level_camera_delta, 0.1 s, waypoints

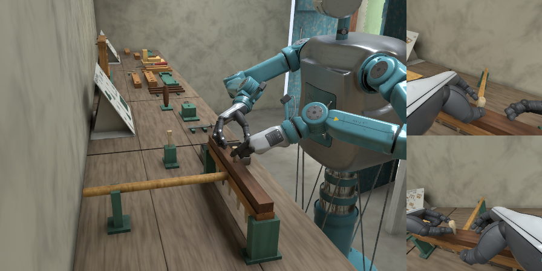R 95 410 987, 19 63 -75, -97 1 -24, 52, tips 15 13 124, 21 80 125, 3 80 125. L 95 404 899, -59 61 53, 67 0 74, 11, tips 16 -28 124, 16 -64 126, 6 -44 64. Base. Camera 594, 0 37 93, 100 0 0

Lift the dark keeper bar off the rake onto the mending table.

R477506512499500500500t500500500i500500500m501500500 L522501460498519498521t499514500i499485500m500501509 B500499500
